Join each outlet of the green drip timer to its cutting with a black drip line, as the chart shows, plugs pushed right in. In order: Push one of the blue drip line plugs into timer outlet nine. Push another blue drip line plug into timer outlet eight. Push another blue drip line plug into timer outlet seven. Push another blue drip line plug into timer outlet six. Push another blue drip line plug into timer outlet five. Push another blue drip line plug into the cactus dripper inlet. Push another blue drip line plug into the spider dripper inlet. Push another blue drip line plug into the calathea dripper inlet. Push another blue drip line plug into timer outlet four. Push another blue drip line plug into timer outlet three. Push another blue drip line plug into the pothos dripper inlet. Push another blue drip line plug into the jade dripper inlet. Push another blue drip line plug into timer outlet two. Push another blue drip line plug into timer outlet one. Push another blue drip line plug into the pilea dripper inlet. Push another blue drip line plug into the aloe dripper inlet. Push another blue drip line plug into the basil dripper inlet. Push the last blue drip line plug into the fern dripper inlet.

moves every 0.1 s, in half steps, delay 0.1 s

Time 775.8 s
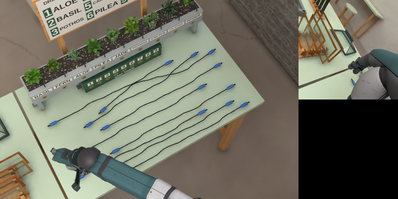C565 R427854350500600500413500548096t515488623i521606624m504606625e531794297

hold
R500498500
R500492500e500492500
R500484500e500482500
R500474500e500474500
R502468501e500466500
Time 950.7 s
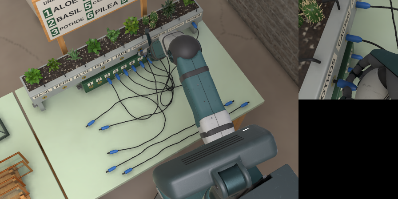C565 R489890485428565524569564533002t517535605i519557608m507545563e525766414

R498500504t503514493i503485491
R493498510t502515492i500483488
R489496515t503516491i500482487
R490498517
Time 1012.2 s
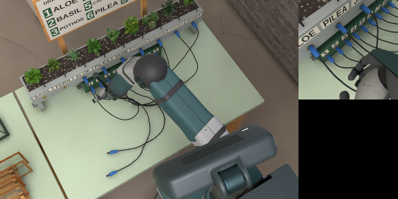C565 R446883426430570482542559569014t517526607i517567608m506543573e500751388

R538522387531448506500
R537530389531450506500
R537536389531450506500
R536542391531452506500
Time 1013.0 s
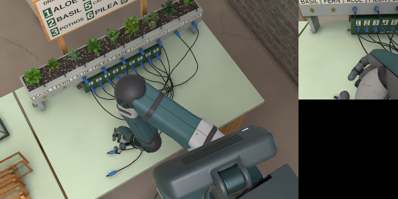C565 R463898380445578470476519595014t517526607i517567608m506543574e484767379

R513558435522468506500
R506558454518474504500
R501552470515480505500
R499532484
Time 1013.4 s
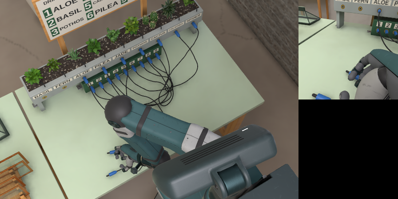C565 R466910367449581471452502588014t517526607i517567608m506543574e477788372

R499512493502496501500
hold
hold
R479510483500494500500
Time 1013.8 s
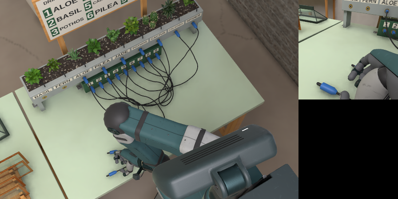C565 R466914365450581471448498585014t517526607i517567608m506543574e476793371

R462520469499488502500
R467528471500490500500
R483530485500494500500
R494520495
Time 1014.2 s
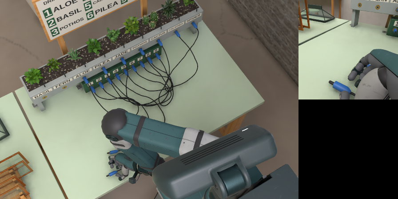C565 R460919360451581468443498582014t517526607i517567608m506543574e474797365

hold
hold
hold
Rt500503501i501495500
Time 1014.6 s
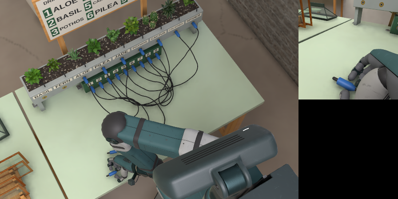C565 R460920359452581467442498582013t517527606i517567608m506543574e473798364

hold
Ri501495500
Rt499503500i500495500
Rt499503500i500495500
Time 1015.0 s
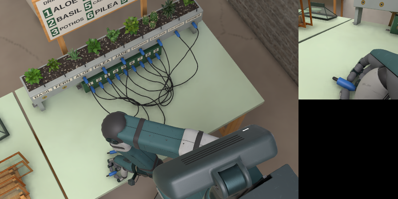C565 R460920359452581467442498582008t518529606i518562608m506543574e473798364

Ri500495500
Rt499503500i500495500
Rt499499500i500499500
Rt500506497i501494496m500500499
